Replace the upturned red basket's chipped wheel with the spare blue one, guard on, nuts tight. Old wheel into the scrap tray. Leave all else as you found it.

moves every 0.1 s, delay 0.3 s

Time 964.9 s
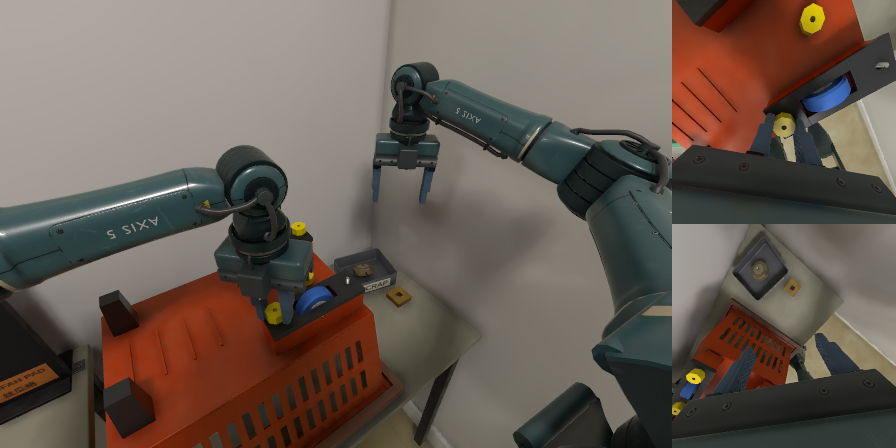C535 R533578382500600500599500489083e582542328 L479592320500600500595500468027e416540278

hold
L500500499500496500500
L500500500500478500500
L500500500500457500500
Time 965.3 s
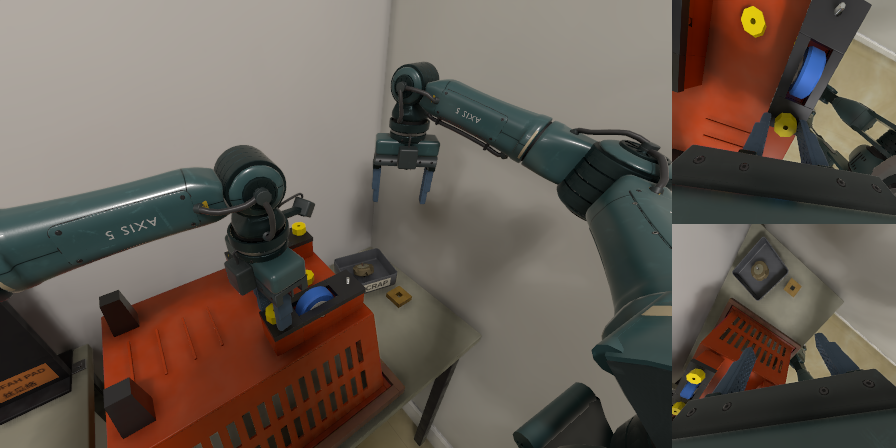C535 R533578382500600500599500489083e582542328 L478592320500600501568500427037e415540278

L501500500500446500500
L500500500499444500500
L500500500500444500500
L500500500500443500500
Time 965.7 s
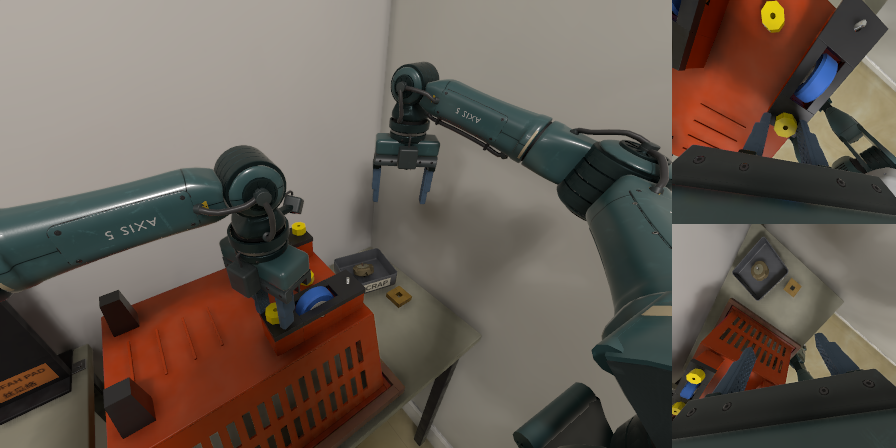C535 R533578382500600500599500489083e582542328 L478592320500600501587501450037e415540278

L500500500500443500500
L500500500500443500500
L500500500500443500500
L500500499500444500500
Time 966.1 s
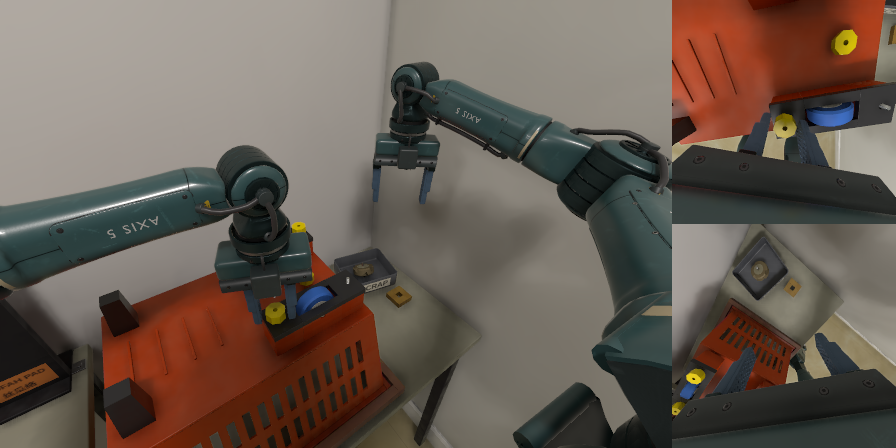C535 R533578382500600500599500489083e582542328 L479592320499600500596501527037e416539278

L500500500500443499500
L500500500500443500500
L500500500500443500500
L500500500500444500500
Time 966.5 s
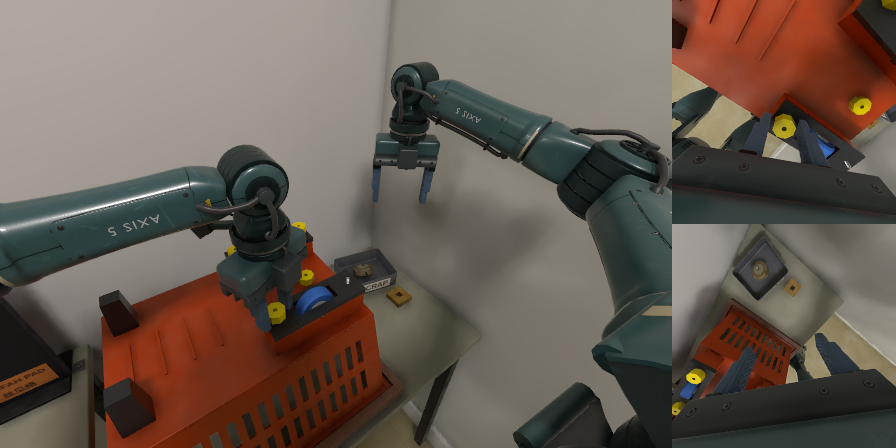C535 R533578382500600500599500489083e582542328 L478592320499600500546501589037e416539278

L500500500500444500500
L500500500500444500500
L500500500500443500500
L500500500500444500500
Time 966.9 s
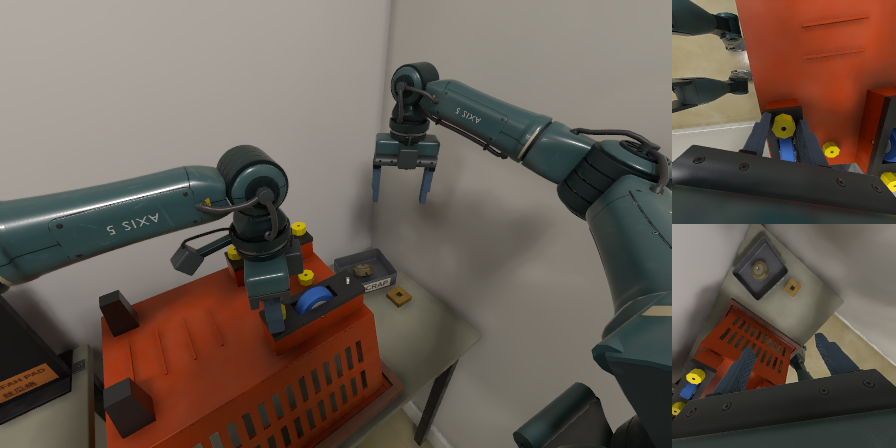C535 R533578382500600500599500489083e582542328 L478592320499600500468500595037e416538278

L500500500500443500500
L500500500500444500500
L500500500500444500500
L500500500500443500500
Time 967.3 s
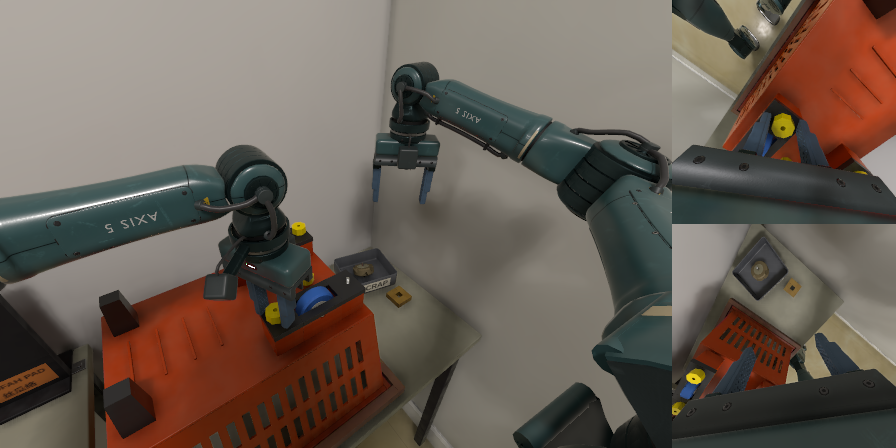C535 R533578382500600500599500489083e582542328 L478592320500600499414500551037e416537278

L500500500500443500500
L500500500500444500500e500492499
L500500500500444500500
L500499500500443500500
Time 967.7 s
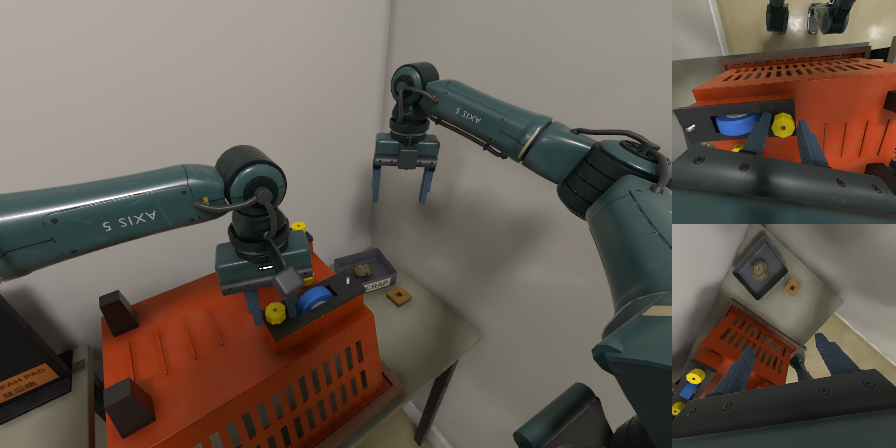C535 R533578382500600500599500489083e582542328 L478592320500600500407500463037e416536278

L500500500500443499500
L500500500500447499500
L500500500499466500500
L500500500499487500500
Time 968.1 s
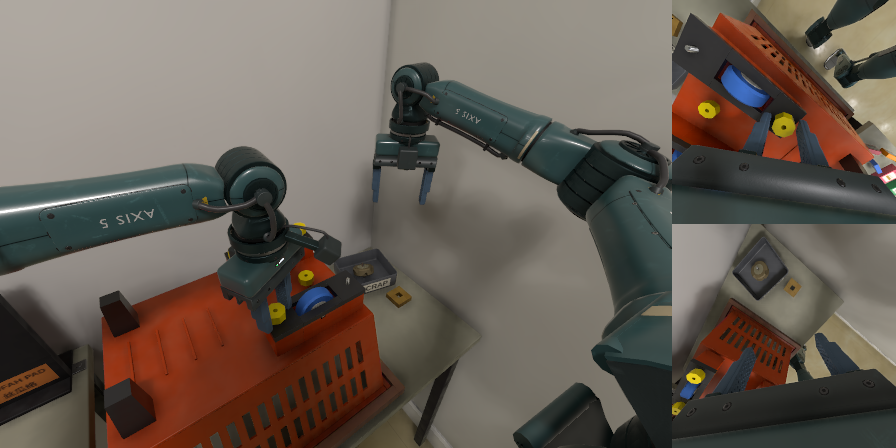C535 R533578382500600500599500489083e582542328 L478592320500600500462500408037e416533277

L500500500500498500500
L500500500
L500500500500500500486
hold
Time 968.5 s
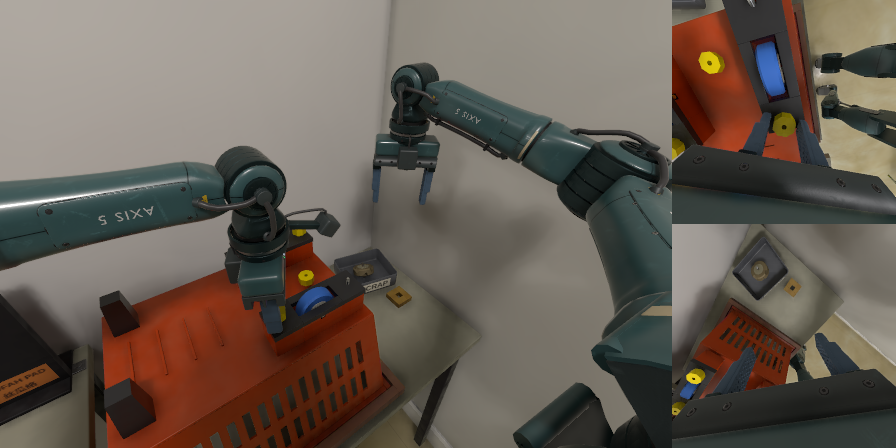C535 R533578382500600500599500489083e582542328 L478592320500600500511500401037e416532277

hold
hold
L500500500500504500500
L500500500500522500500
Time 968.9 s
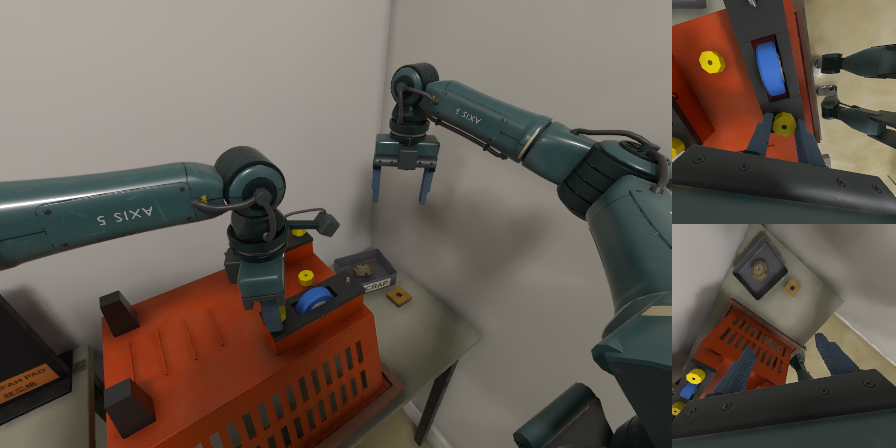C535 R533578382500600500599500489083e582542328 L478592320501600500512500401032e416532277

L500500500500541500500
L500500500501551500500
L500500500501552500500
L500500499501545500500
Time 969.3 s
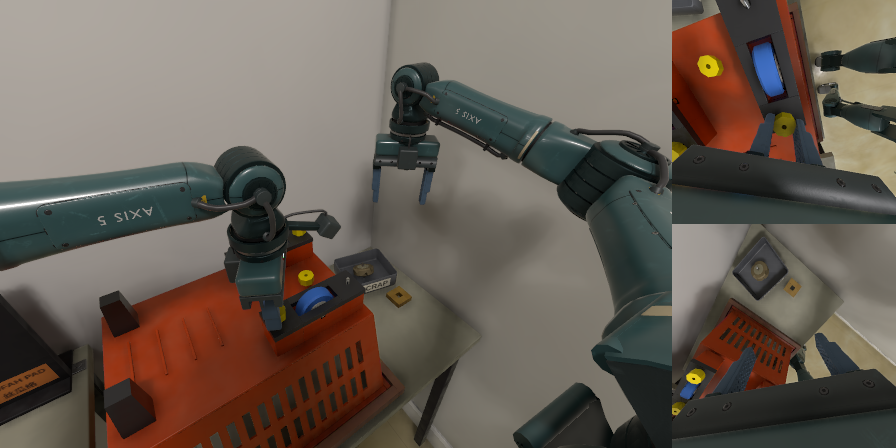C535 R533578382500600500599500489083e582542328 L478592320501600500500500400027e416532277

L500500499501537500500
L500500499500532500500
L500500499500531500500
L500500499500531500500
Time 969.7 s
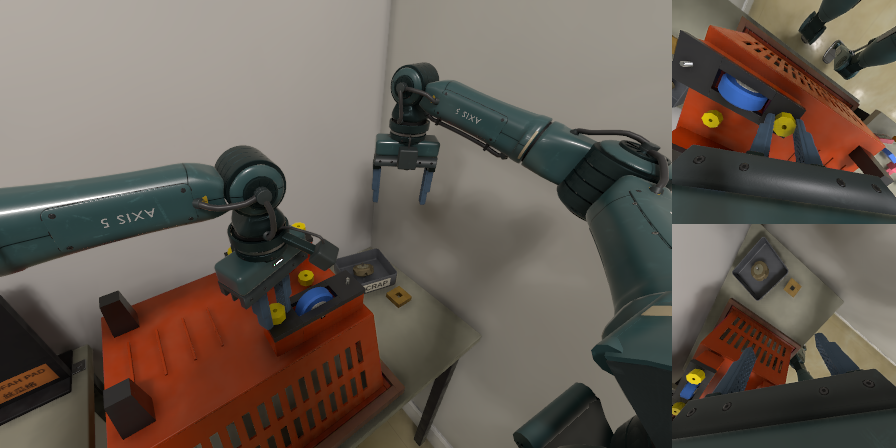C535 R533578382500600500599500489083e582542328 L478592320500600500435500424027e416534278

L500500499500531500500
L499500499500531500500
L499500499500531500500
L499500498500531500500
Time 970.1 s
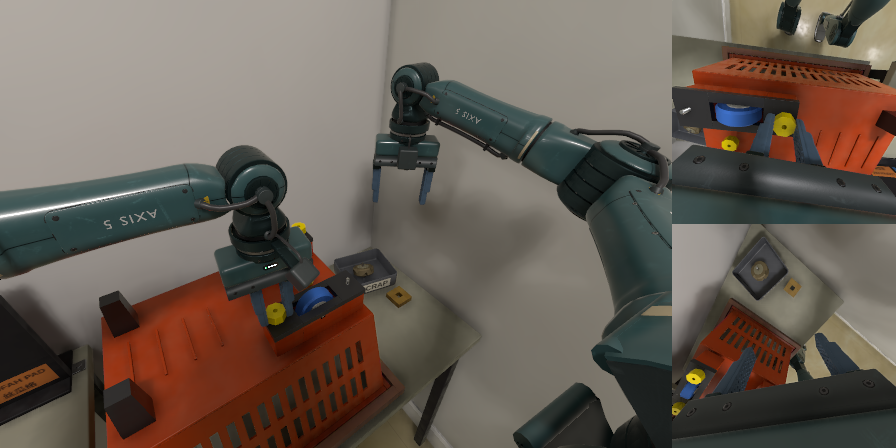C535 R533578382500600500599500489083e582542328 L479592320500600499411500455027e416535278

L499500498500531500500
L499500498500531500500
L499500499500531500500
L499500499500530500500
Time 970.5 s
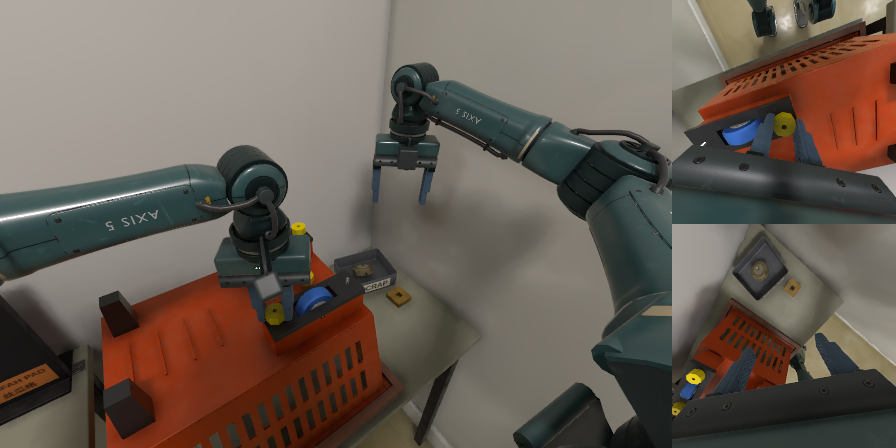C535 R533578382500600500599500489083e582542327 L479592320500600499400500503027e416536278

L498500499500531500500
L498500499500531500500
L498500499500531500500
L498500499500530500500
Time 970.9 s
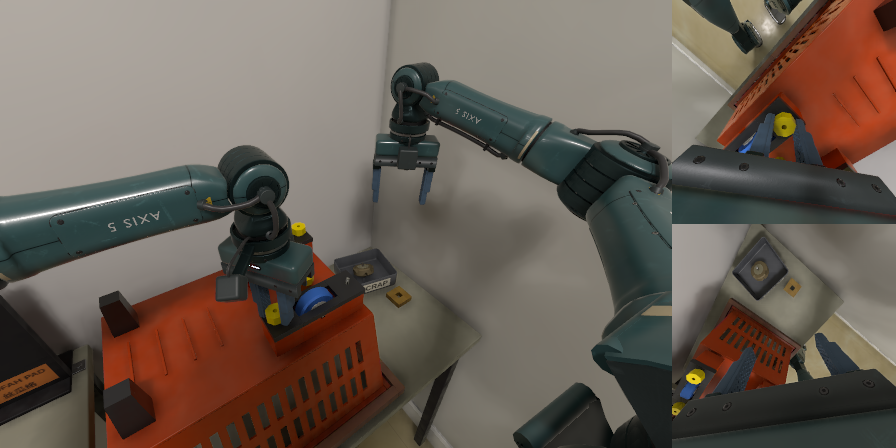C535 R533578382500600500599500489083e582542328 L479592320500600499411500545027e416537278

L498500499500530500500
L498500499500531500500
L498500499500531500500
L498500499500531500500
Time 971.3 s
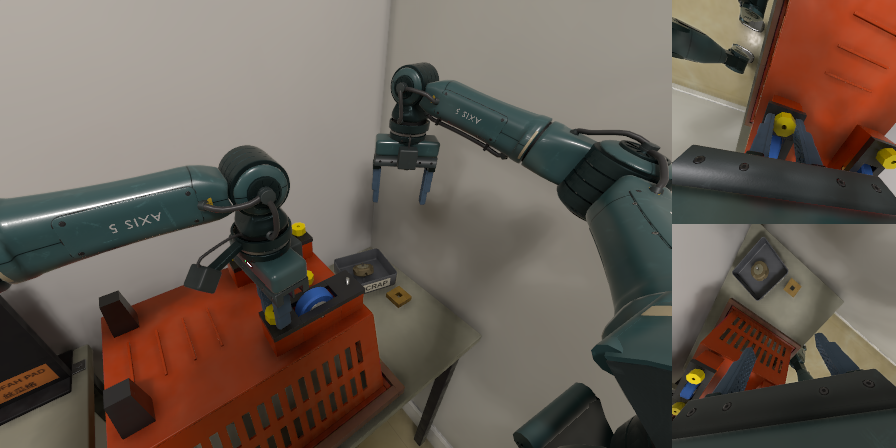C535 R533578382499600500599500489083e582542328 L479592320499600499439500579027e416537278

L497500499500531500500
L497500499500531500500
L497500500500530500500
L497500500500530500500
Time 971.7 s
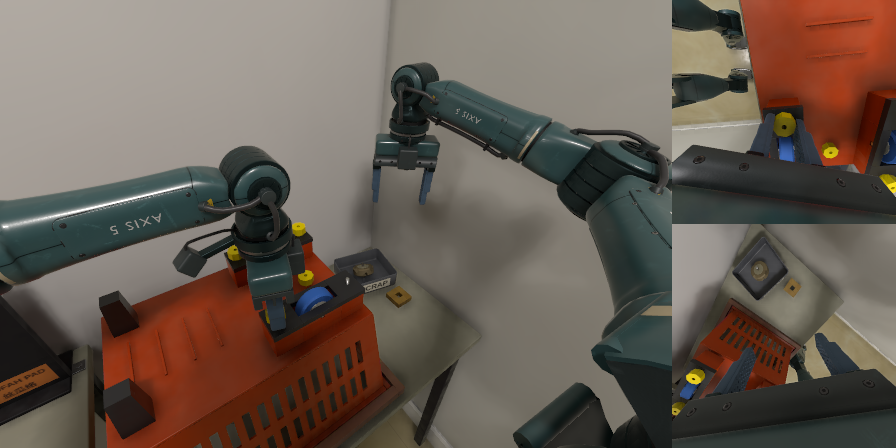C535 R533578382499600500599500489083e582542328 L479592320499600499479500598027e416538278

L497500500500531500500
L497500500500531500500
L497500500500530500500
L497500500500530500500
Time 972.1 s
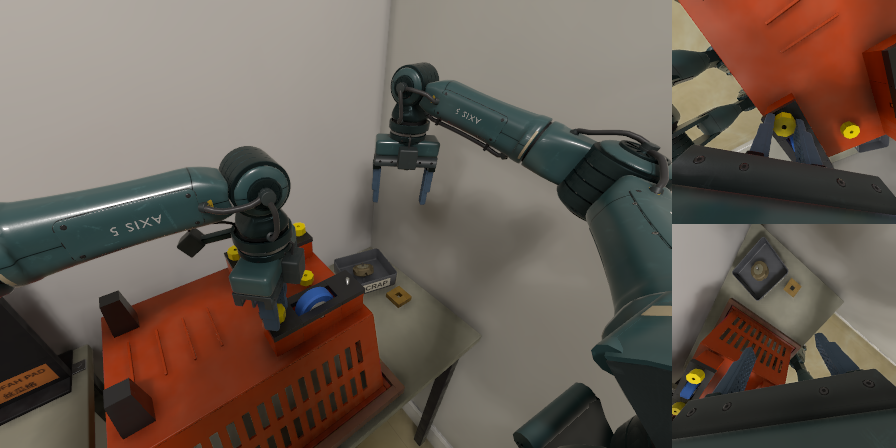C535 R533578382499600500599500489083e582542328 L479592320499600500523501597027e416539278

L497500501500531500500
L498500501500531499500
L498500501500530499500
L498500501500523500500
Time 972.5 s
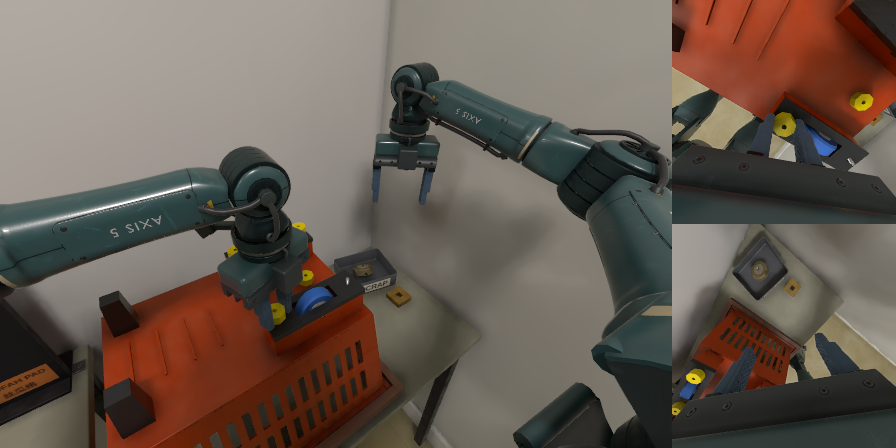C535 R533578382499600500599500489083e582542328 L479592320499600500563501578027e416539278

L500500500500494500500
hold
hold
hold
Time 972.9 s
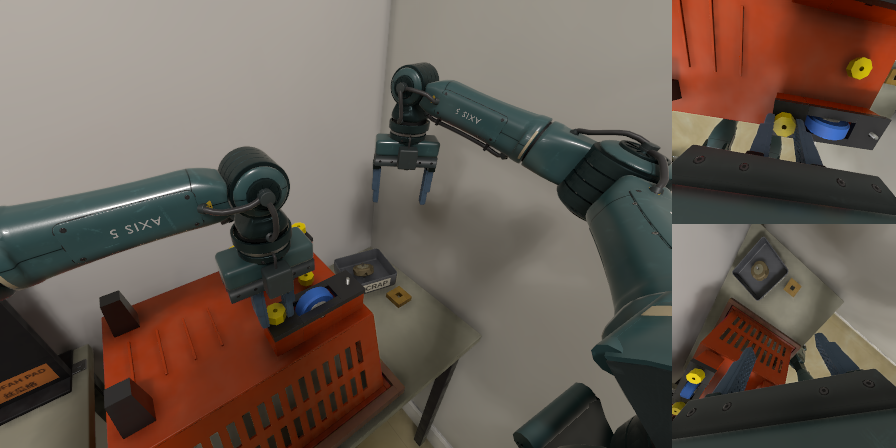C535 R533578382500600500599500489083e582542328 L479592320499600500588501548027e416540278

hold
L500500500500501500500
L500500500500503500500
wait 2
R495500497500498500487 L500500500500502500515
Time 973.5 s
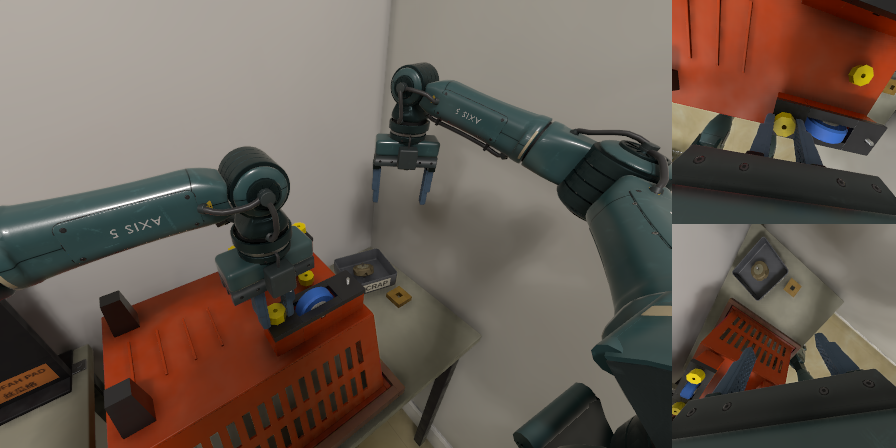C535 R533578382500600500599500489083e582542328 L479592320499600500582501558027e416539278

R488501492500496500500 L500499500
R477502485500492500500 L500495500
R468503479500488500500 L499489500
R460503474500486500500 L494480497
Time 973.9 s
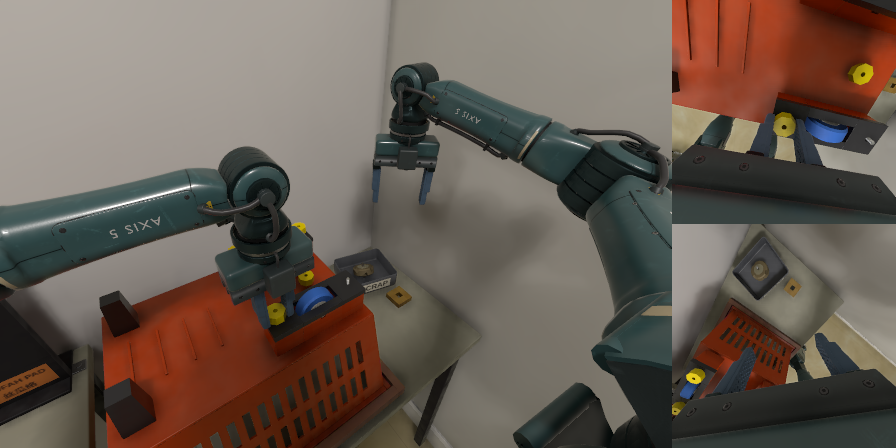C535 R533578382500600500599500490083e582542328 L479592320500600500583500556027e416539278

R456503471500484500500 L486474493
R455504470500484500500 L473478487
R455504470500484500500 L462488481
R455504469500484500500 L455494478
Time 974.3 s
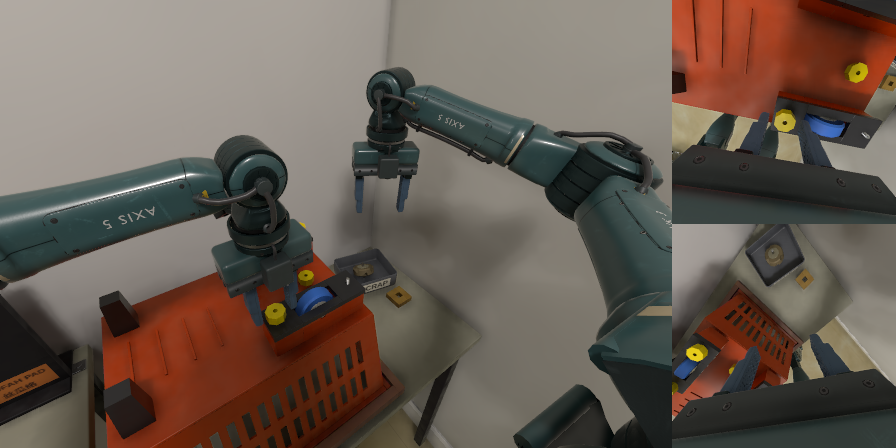C535 R520579374500600500600500505070e578543329 L478588320499600500583501555042e415537278

R455504470500484501500 L454495478
R459506473499485501500 L459495480
R465508477499487500500 L465496482500500500500
R479511485500492500500 L475497487
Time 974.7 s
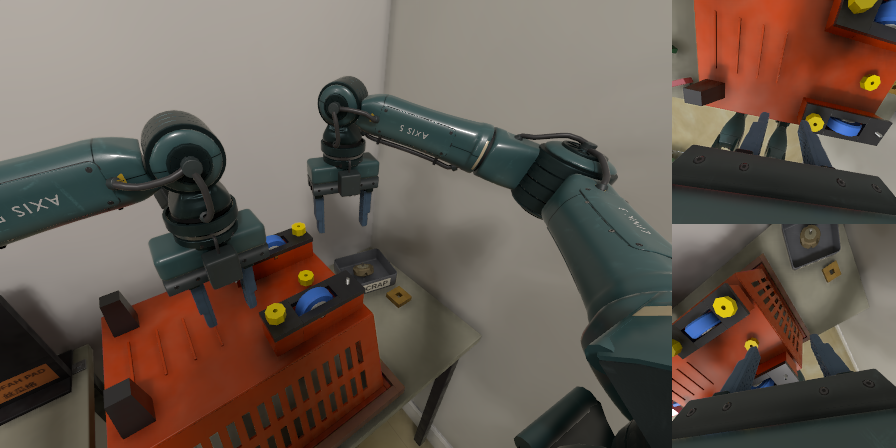C535 R501580361500600500596500528070e569543333 L464581313500600500583500555042e402535270

R491513494 L484498492
R499509499 L493499497
hold
hold
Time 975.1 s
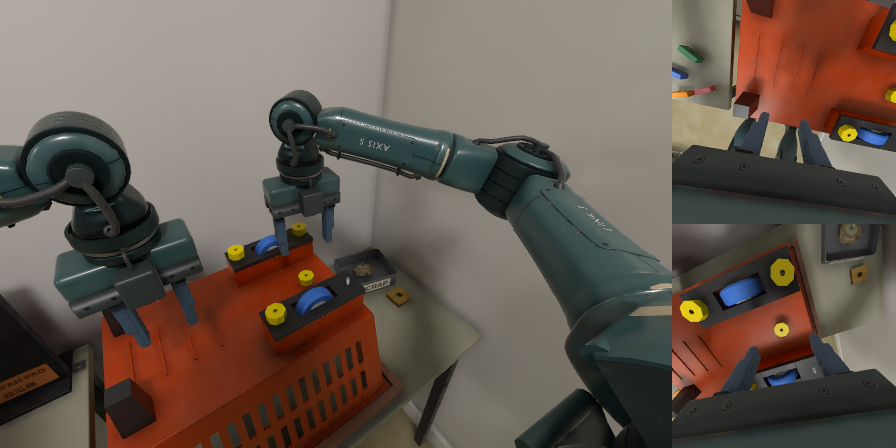C535 R487584352500600500589500545070e559545335 L449580306500600501583500555042e390535260

hold
R501505501500499500471
R501511501
R501517501500499500500
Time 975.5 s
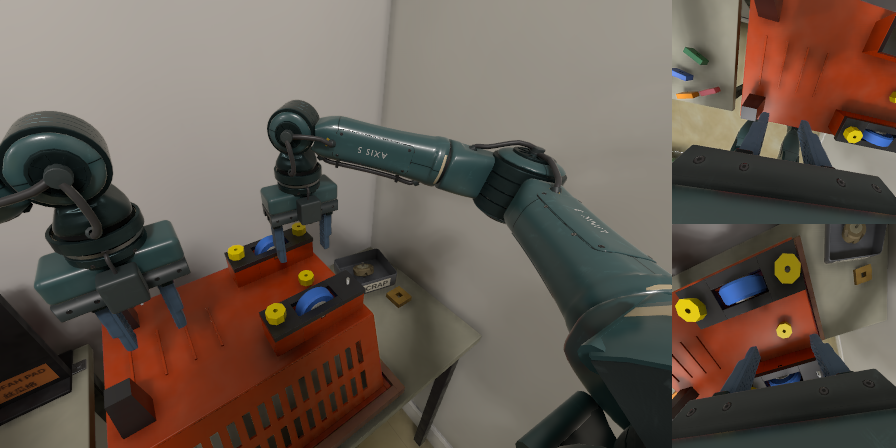C535 R486586352500600500589500545070e558546335 L447579305500600500583500555042e388535259

R500519500
R500520500500499500500
R500519500
R500519500
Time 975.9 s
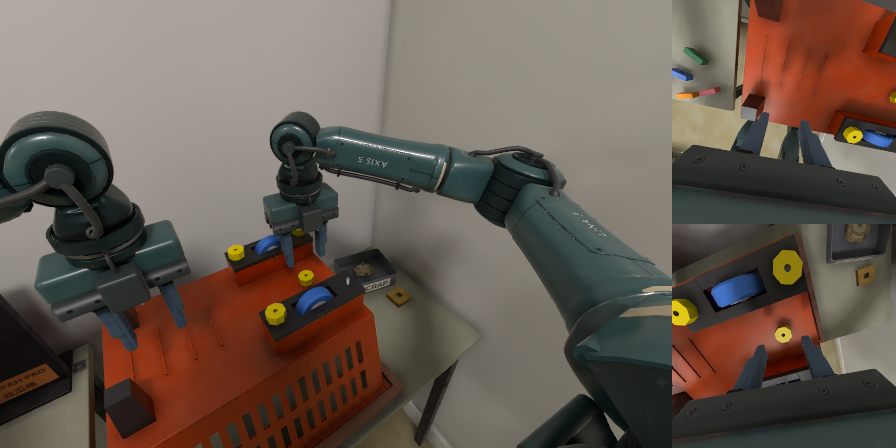C535 R487591352500600500589500546044e559548335 L447579305500600500583500555042e388535259

R500518500
R500517499e500502500
R500513500e500501500
R500506500
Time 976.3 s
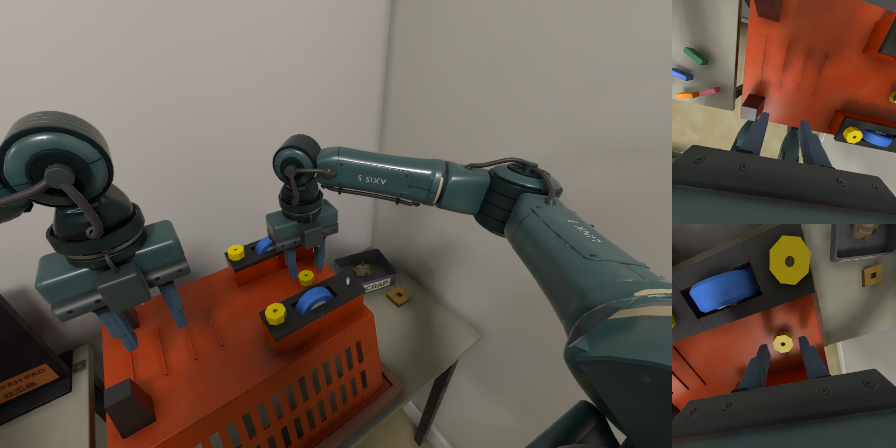C535 R487599352500600500588500547041e559551335 L447579305500600500583500555042e388535259

R500502500
hold
R500500500500500500483
hold
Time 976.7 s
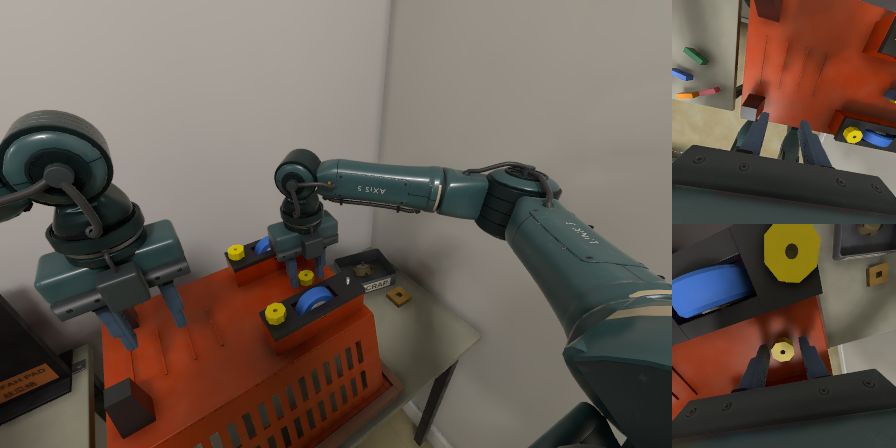C535 R487603352500600500588500547041e560552334 L447579305500600500583500555042e388535259

hold
hold
hold
hold
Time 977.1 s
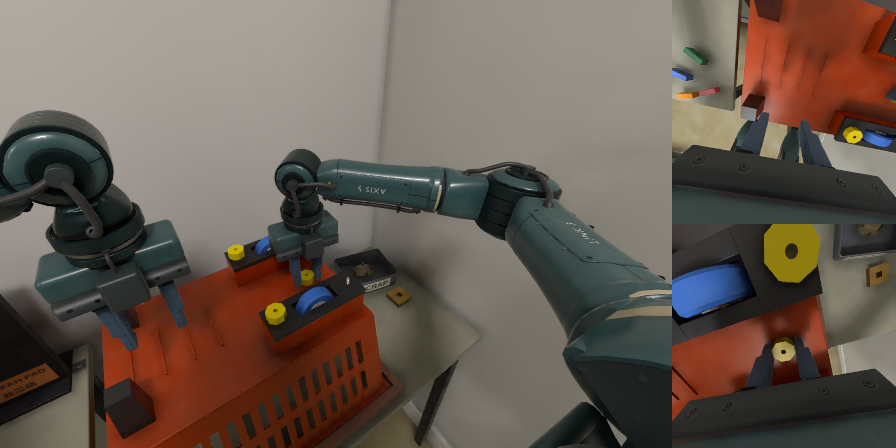C535 R487603352500600500588500547027e560552334 L447579305500600500583500555042e388535259

R499495500
R499487500500499500500
R499475500500494500500
R500465499500488500500
R502457498500481500500
R507455495499476500500
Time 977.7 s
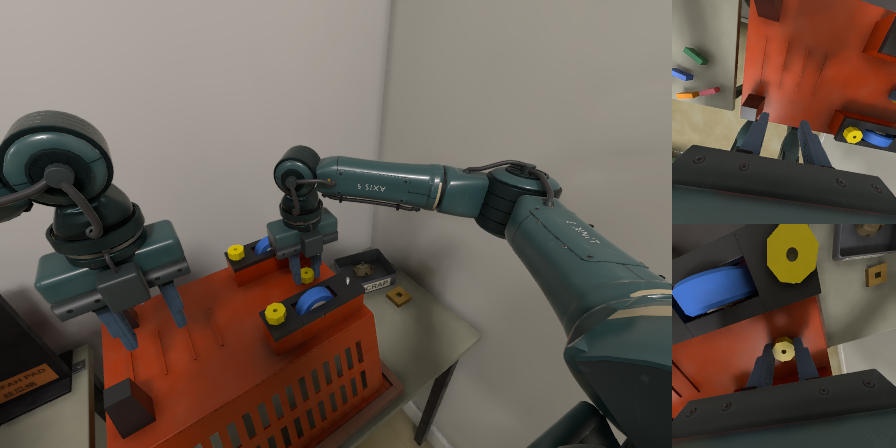C535 R487601352500600500588500548027e560551334 L447579305500600500583500555042e388535259

R521467487499474500500
R533482479500476500500
R538492477500480500500 L501500500
R535496479500483499500
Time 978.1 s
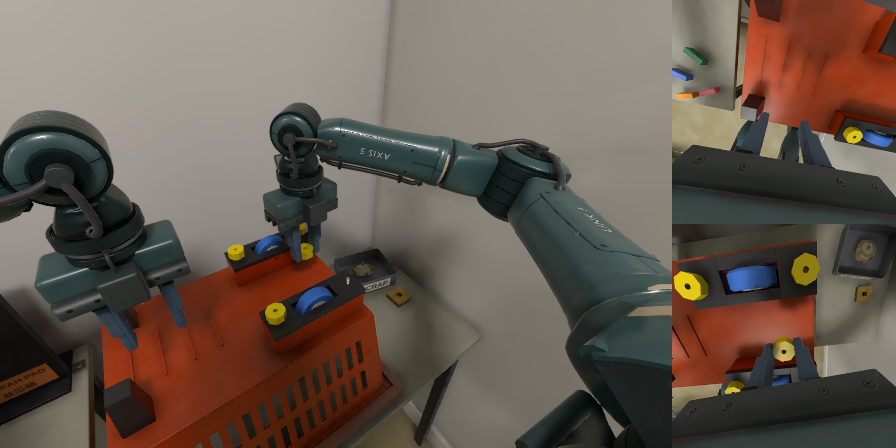C535 R488585351500600500574500568027e560544335 L447579305500600500583500555042e389535259

R525499484500488499500
R516500490500493500500
R507500495499497500500
hold
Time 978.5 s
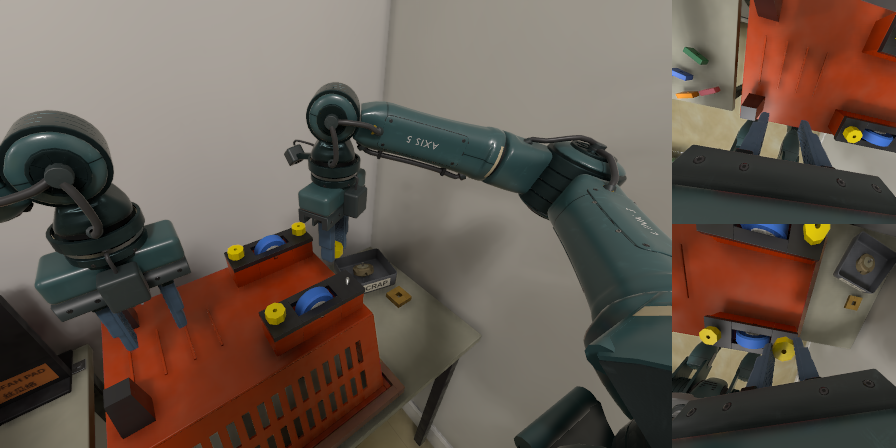C535 R501579342500600500550500587027e573543331 L447579305500600500583500555042e388535259

R500500500
hold
R500501500
R500505500
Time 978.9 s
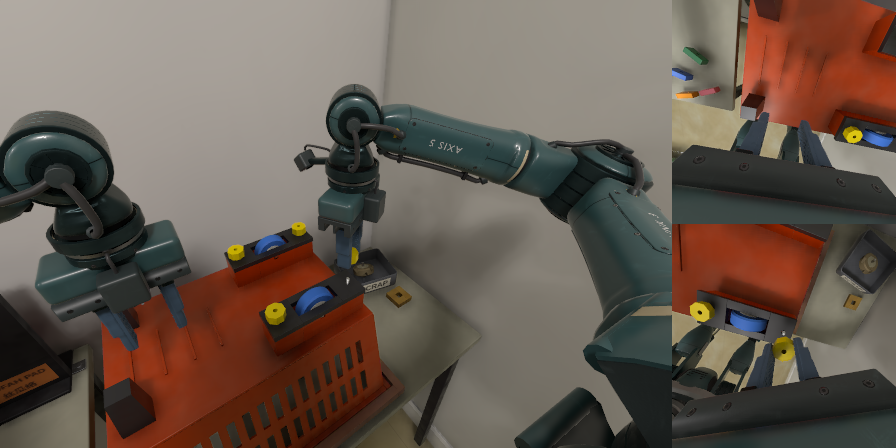C535 R506579339500600500544500590027e578544330 L447579305500600500583500555042e388535259

R500511500
R500514500
R500514500
R500512500501500500500
